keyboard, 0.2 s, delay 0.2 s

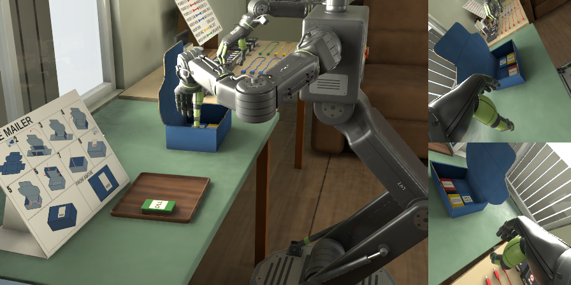R 68 541 2151, 1 100 1, -95 1 -31, 40, tips 15 19 124, 21 74 125, 4 74 125, -12 75 122, -28 77 109. L -62 576 1636, 0 100 0, 13 0 -99, 87, tips 15 4 125, 21 -98 126, 4 -98 125, -13 -99 121, -27 -97 106. Base. Camera 727, 0 37 93, 100 1 0

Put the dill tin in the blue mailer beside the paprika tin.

L> a16 f2 s54 q14 x1
